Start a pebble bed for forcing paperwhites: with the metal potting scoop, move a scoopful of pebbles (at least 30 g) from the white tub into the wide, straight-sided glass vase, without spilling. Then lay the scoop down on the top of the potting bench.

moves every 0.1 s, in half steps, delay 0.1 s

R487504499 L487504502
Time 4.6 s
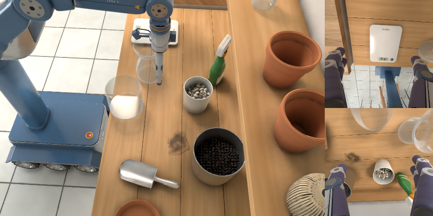C558 R501672402502600500505500600126t500425646i512574647m488574647e414612406 L506672514502600500495500400126t500575645i512426647m488426647e419612519

R489516481498514501500 L486506500
R496532449497536499500
R500548422495552496500
R499554411495560493500
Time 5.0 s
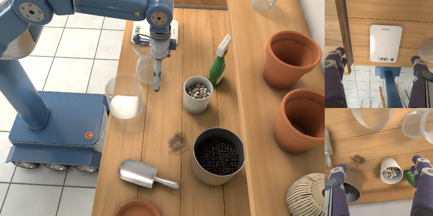C558 R501676395502600498522501598126t500425646i512574647m488574647e414613404 L506672515502600500495500400126t500575645i512426647m488426647e419612519

R497554405494564492500
R495550406493564490500
R494552407493564490500
R493552405492564489500
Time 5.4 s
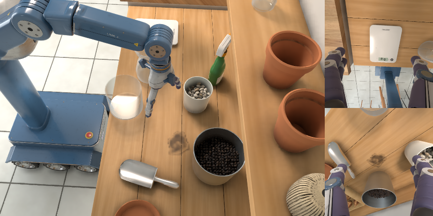C558 R503688374506600492565502576126t500425646i512574647m488574647e415616393 L506672514502600500495500400126t500575645i512426647m488426647e419612519

R488554406494564487500
R485554408493564486500
R484554407493566486500
R484552411493562483500
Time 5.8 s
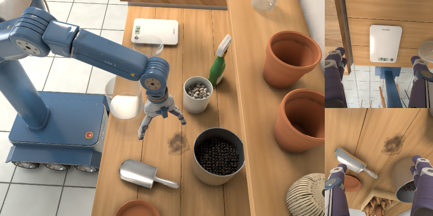C558 R502700354509598485593497538126t500425646i512574647m488574647e415621383 L506672514502600500495500400126t500575645i512426647m488426647e419612519

R483554409492564481500
R486552410492564479500
R486548417492558479500
R484540428492550479500
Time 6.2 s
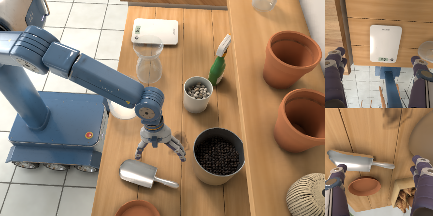C558 R501712334513596475598484492126t500425646i512574647m488574647e415628374 L506672514502600500495500400126t500575645i512426647m488426647e419612519

R486526451494534485500
R488506479495516493500
hold
R490496502
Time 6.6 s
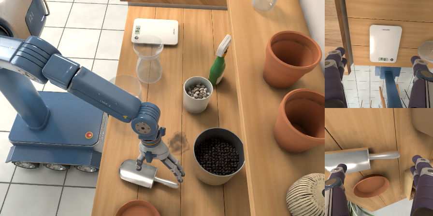C558 R500717325516594470593475473126t500425646i512574647m488574647e415633370 L506672514502600500495500400126t500575645i512426647m488426647e419612519

hold
hold
hold
R487494499
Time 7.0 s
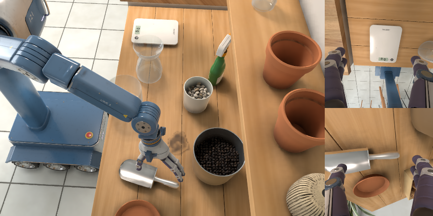C558 R501717326516594469593475473126t500425646i512574647m488574647e415633370 L506672514502600500495500400126t500575645i512426647m488426647e419612519

hold
R487496499
hold
hold
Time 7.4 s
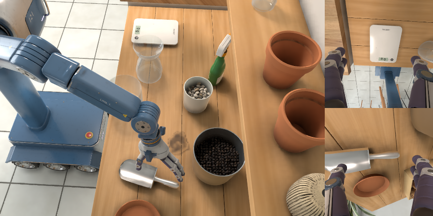C558 R500717326516594469593475473126t500425646i512574647m488574647e415632370 L506672514502600500495500400126t500575645i512426647m488426647e419612519

Rt500491496
Rt500483490
Rt500482488
Rt500485489
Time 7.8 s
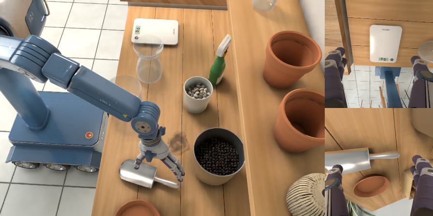C558 R500717326516594469593475473126t500414640i512574647m488574647e415632370 L506672514502600500495500400126t500575645i512426647m488426647e419612519

Rt500492494
hold
hold
Rt500501500
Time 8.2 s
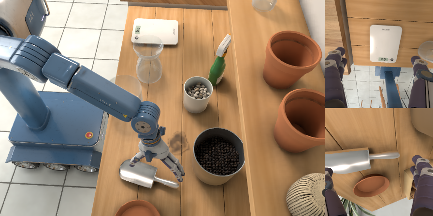C558 R500717326516594469593475473126t500404632i512574647m488574647e415632370 L506672514502600500495500400126t500575645i512426647m488426647e419612519

Rt500501500
hold
hold
R495516493487504506500
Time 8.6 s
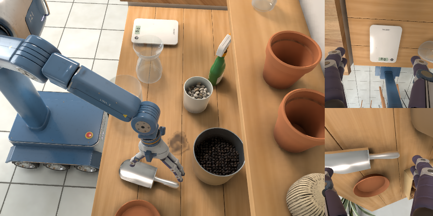C558 R500717326516594469593475473126t500405632i512574647m488574647e415632370 L506672514502600500495500400126t500575645i512426647m488426647e419612519

R502536489475506510500
R497552495471506515500
R487554499475506517500
R479544498480506514500
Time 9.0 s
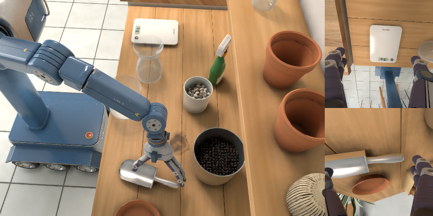C558 R502725324507589455594479474126t500405632i512574647m488574647e421641375 L506672514502600500495500400126t500575645i512426647m488426647e419612519

R473532499486504512500
R467518501496504508500
R463512506503504505500t500501502
R462508505509504503500t500504503
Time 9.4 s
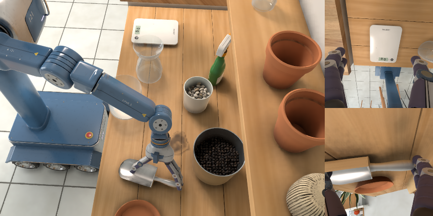C558 R500731323498586449595485472126t500403631i512574646m488575646e425650379 L506671515502600500495500400126t500575645i512426647m488426647e419612519

R460504506514504503500t500506505m500498501
R459498507521506502500t500507505m499496501
R452496509525506505500t500507505m499494502
R449492511529506504500t500504502m499495502
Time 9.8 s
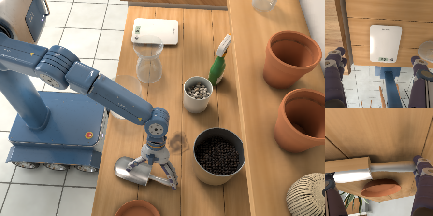C558 R495731325495592460594491468126t500408635i512575646m488576646e424647376 L506672514502600500495500400126t500575645i512426647m488426647e419612519

R445492512529504504500t500498498m500499501
R449492511528502502500t500494496
R455494509524502503500t500494496
R467498506517502503500
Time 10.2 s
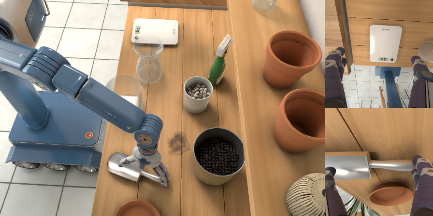C558 R488729327493598480594499465126t500407634i512575646m488574647e419642370 L506672514502600500495500400126t500575645i512426647m488426647e419612519

hold
hold
hold
hold
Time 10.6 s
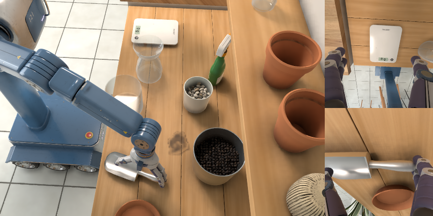C558 R487729327492599485594502465126t500404632i512575646m488574647e418642368 L506672514502600500495500400126t500575645i512426647m488426647e419612519

hold
R484496501
R483498500
hold
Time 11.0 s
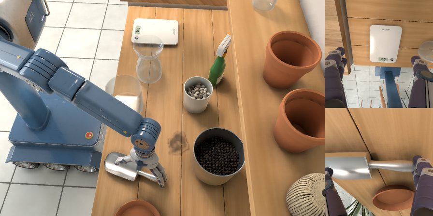C558 R486729328492599485594502465126t500404632i512575646m488574647e417641368 L506672514502600500495500400126t500575645i512426647m488426647e419612519

R486496500
hold
hold
Rt500504504i500498500m500499499
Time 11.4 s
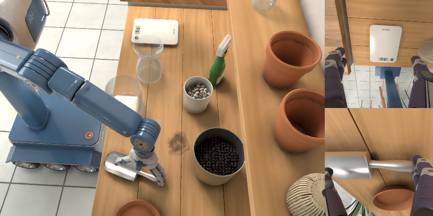C558 R486729327492599485594502465126t500404632i512575646m488574647e417641368 L506672514502600500495500400126t500575645i512426647m488426647e419612519

Rt500514510i500492502m500493502
Rt500511508i500490503m500493502
Rt500511507i500486504m500491502
Rt500520510i500485504m500493501
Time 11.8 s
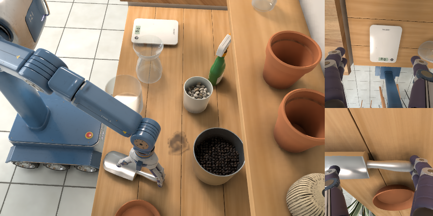C558 R486729327492599485594502465126t500415640i512568648m488569648e417641368 L506672514502600500495500400126t500575645i512426647m488426647e419612519

Rt500520510i500486503m500494501
Rt500520508i500493500m500494500
Rt500521506i500500498m500494500
Rt500521505i500502498m500495500
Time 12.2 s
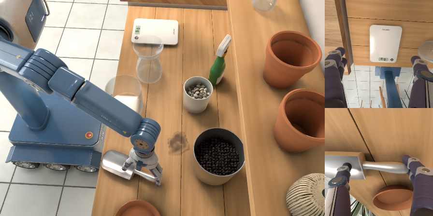C558 R486730328492599485594502465104t500436650i512554651m488561649e417641368 L506672514502600500495500400126t500575645i512426647m488426647e419612519

Rt500522504i500500498m500494500
Rt500522502i500497499m500494500
Rt500522501i500496499m500493500
R488498501t500522500i500495499m500492500
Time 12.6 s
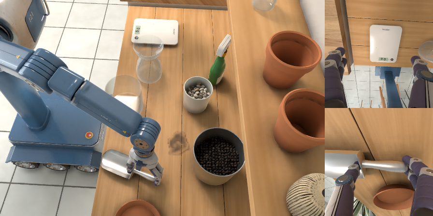C558 R486729327492599485594503465082t500457655i512554649m488556649e417641368 L506672515502600500495500400126t500575645i512426647m488426647e419612519

R489486505t500523499i500494499m500491500
R487466509t500523498i500493499
R483438517t500524498i500489500
R480422521t500524497
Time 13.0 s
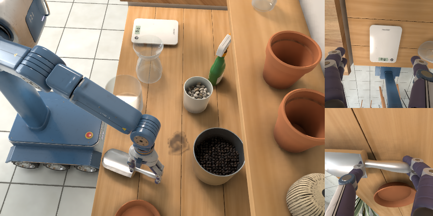C558 R486725329492599485594503465075t500465655i512555647m488560647e416639368 L506672514502600500495500400126t500575645i512426647m488426647e419612519

R484444516
R486476505t500508498
hold
R491500497m500486502
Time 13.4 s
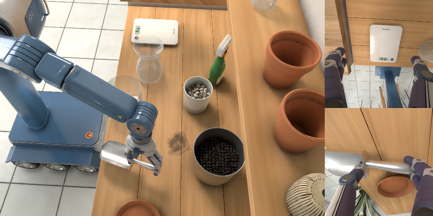C558 R485715332493599485594502465075t500465655i512556646m488560647e413631368 L506672515502600500495500400126t500575645i512426647m488426647e419612519

Rt500516497i500489501m500489501
Rt500524496i499491501
R488494501t500526496i499491501m501491501
R491494501
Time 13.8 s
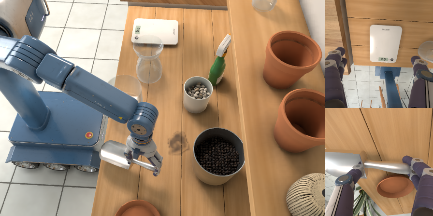C558 R485716332492599485594502465075t500465654i512555647m488559647e413631368 L506672514502600500495500400126t500575645i512426647m488426647e419612519

R490496500
hold
hold
hold
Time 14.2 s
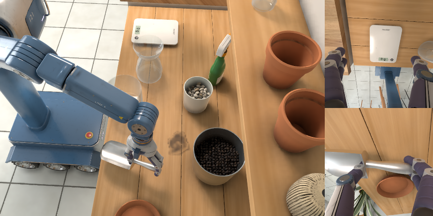C558 R485716332492599485594502465074t500468654i512557646m488562646e413631369 L506672514502600500495500400126t500575645i512426647m488426647e419612519

R506468508504492492500
R525442515513482484500
R540434523519474475500
R548442527522470468500
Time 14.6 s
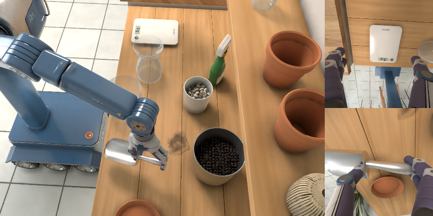C558 R490708334502600491597496474074t500468654i512557646m488562646e412629369 L506672514502600500495500400126t500575645i512426647m488426647e419612519

R552442532523466462500
R550442533521466461500
R546442534520468459500
R541442537522468458500
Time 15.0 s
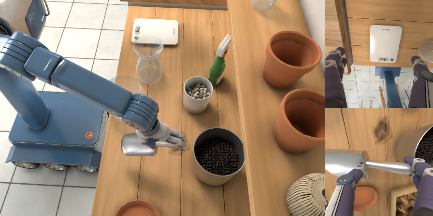C558 R504696341528595511596472497074t500468654i512557646m488562646e410627367 L506672514502600500495500400126t500575645i512426647m488426647e419612519

R536442538522470458500
R533444540522472458500
R530444543522472455500
R526444545522474455500
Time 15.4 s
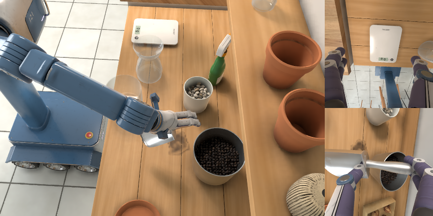C558 R515684350550579534582443511074t500468654i512557646m488562646e408627365 L506672514502600500495500400126t500575645i512426647m488426647e419612519

R523444547524476454500
R518446551524476454500
R516448555524478454500
R517452559526480453500
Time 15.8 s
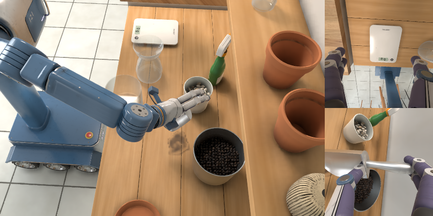C558 R523671361564552557555418512074t500468654i512557646m488562646e409629364 L506672514502600500495500400126t500575645i512426647m488426647e419612519

R515458567527480455500
R515470577528482456500
R518486592530484455500
R519502601529488458500
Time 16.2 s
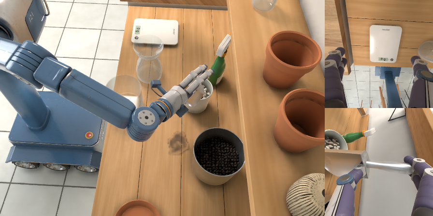C558 R529662377566516573524403500074t500468654i512557646m488562646e413633367 L506672514502600500495500400126t500575645i512426647m488426647e419612519

R514516597528490466500
R507522583522494475500
R497518551515498487500
R488512518
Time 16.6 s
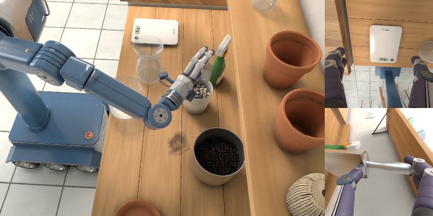C558 R535664396561488578500401485074t500468654i512557646m488562646e422642375 L506672514502600500495500400126t500575645i512426647m488426647e419612519

hold
hold
hold
hold
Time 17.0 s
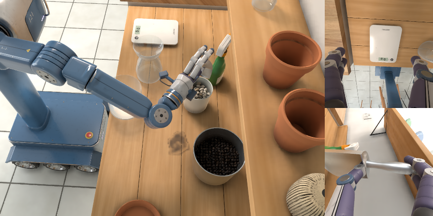C558 R535664396561486578499401483074t500468654i512557646m488562646e423643377 L506672514502600500495500400126t500575645i512426647m488426647e419612519

hold
R485510503499500503500
hold
hold
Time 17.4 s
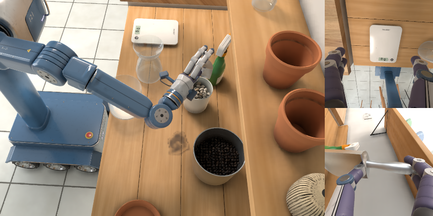C558 R535664396561486578499401484074t500468654i512557646m488562646e423643377 L506672514502600500495500400126t500575645i512426647m488426647e419612519

R486510505
hold
R484524499507502503500
R482548491518504502500
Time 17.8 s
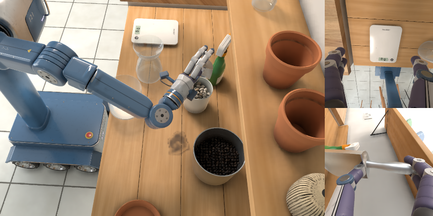C558 R535664396561486578498401483074t500468654i512557646m488562646e423643377 L506672514502600500495500400126t500575645i512426647m488426647e419612519

R478566486524506500500
R476572483526508499500
R477566484523508498500
R478562486520510498500
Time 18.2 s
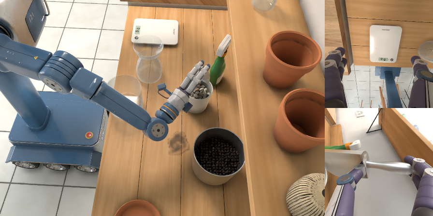C558 R533676392564472572495406467074t500468654i512557646m488562646e425652376 L506672514502600500495500400126t500575645i512426647m488426647e419612519

R478554489519510499500
R477548492516510499500
R475540493508508497500
R475534493499504498500
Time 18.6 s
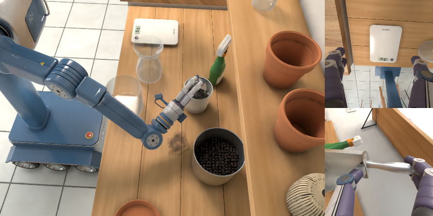C558 R531686389567461563489411456074t500469654i512557646m488562646e426661377 L506672514502600500495500400126t500575645i512426647m488426647e419612519

R477520494484498499500
R477506499471494501500
R478492503463492503500
R481486508462490505500
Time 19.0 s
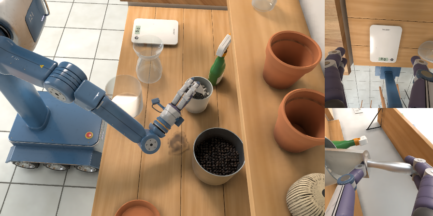C558 R529688388564467569487406467073t500470654i512557646m488563646e425662375 L506672514502600500495500400126t500575645i512426647m488426647e419612519

R485482513461488503500t500515496i500488501
R488482521460488506500t500519495i500490501
R488484528461490507500t500523494i499491501
R488488532463490506500t500525494i499492502
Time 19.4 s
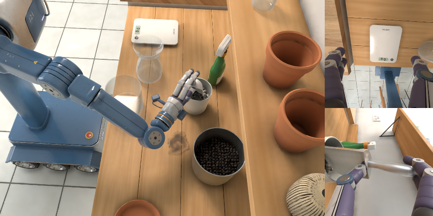C558 R528685392558488581490401492071t500471653i512555646m488563646e424655373 L506672514502600500495500400126t500575645i512426647m488426647e419612519

R489492537460490506500t500525493i499492501
R490496541461490507500t500525493i499491502m500485503
R488498545461490507500
R487502548461490507500
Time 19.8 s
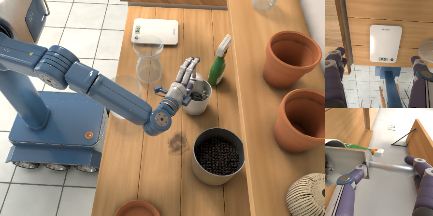C558 R529683400551511585491402518071t500473652i512558646m488565645e423647376 L506672515502600500495500400126t500575645i512426647m488426647e419612519

R487506548461490507500
R485510549461490507500
R483514549463490506500
R483518549463490506500
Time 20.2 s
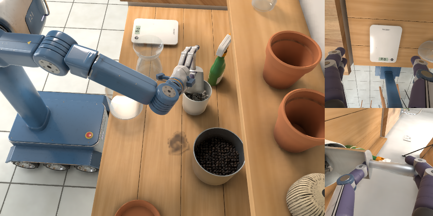C558 R529683410544536582490411544071t500474652i512559646m488566645e424639382 L506672514502600500495500400126t500575645i512426647m488426647e419612519

R481522547463490506500
R479522546463490506500
R475524544465492505500
R474524543465492505500
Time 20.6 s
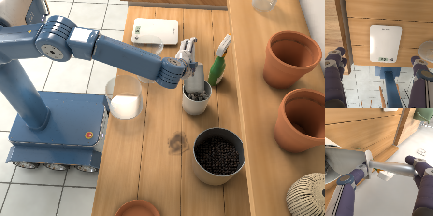C558 R530685419538558572487427567071t500474652i512559646m488566645e424634391 L506672515502600500495500400126t500575645i512426647m488426647e419612519

R473524541463490506500
R471526542462490505500
R470528541463490503500
R469526539463490503500
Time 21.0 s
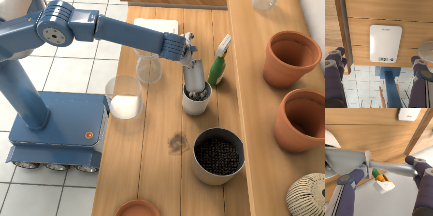C558 R529687427534576555482448584071t500474652i512559646m488566645e424629400 L506672514502600500495500400126t500575645i512426647m488426647e419612519

R467520537465492502500
R468516534465492502500
R468506532464492501500
R466498528464492501500
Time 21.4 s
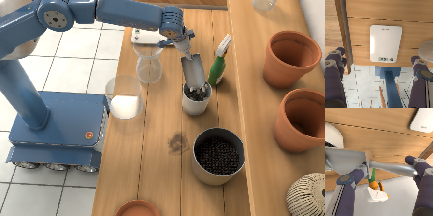C558 R527689434533588534475473593071t500474652i512559646m488566645e423625411 L506672514502600500495500400126t500575645i512426647m488426647e419612519

R469496522471494501500
hold
R478512500497498502500
hold
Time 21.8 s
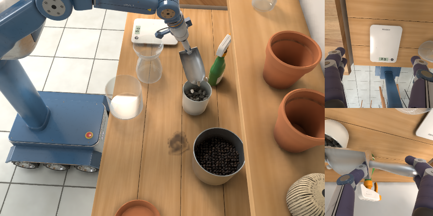C558 R525686437533592520472489595071t500474652i512559646m488566645e420622419 L506672515502600500495500400126t500575645i512426647m488426647e419612519

hold
hold
R481508501
R483508500499500503500
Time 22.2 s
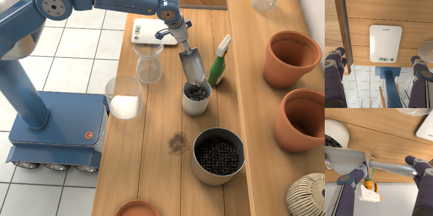C558 R525687437533592521472489595071t500474652i512559646m488566645e420622419 L506672514502600500495500400126t500575645i512426647m488426647e419612519

hold
hold
hold
hold
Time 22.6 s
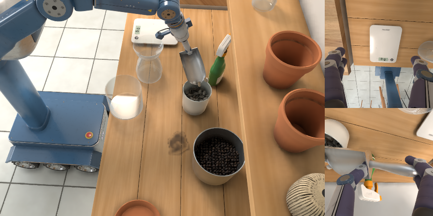C558 R525687437533592520472489595071t500474652i512559646m488566645e420623419 L506672514502600500495500400126t500575645i512426647m488426647e419612519

hold
hold
R480510499
hold
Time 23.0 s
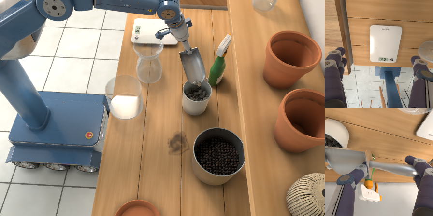C558 R525687437533592520472489595071t500474652i512559646m488566645e420623419 L506672514502600500495500400126t500575645i512426647m488426647e419612519

hold
hold
hold
hold
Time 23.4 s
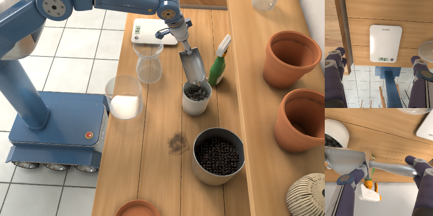C558 R525686437533592520472489595071t500474652i512559646m488566645e420622419 L506672514502600500495500400126t500575645i512426647m488426647e419612519

hold
hold
hold
hold
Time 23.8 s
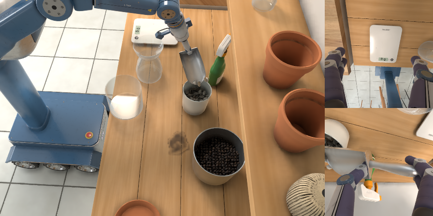C558 R525686437533592520472489595071t500474652i512559646m488566645e420622419 L506672514502600500495500400126t500575645i512426647m488426647e419612519

hold
hold
R457490484493508507500
R428472467486516512500
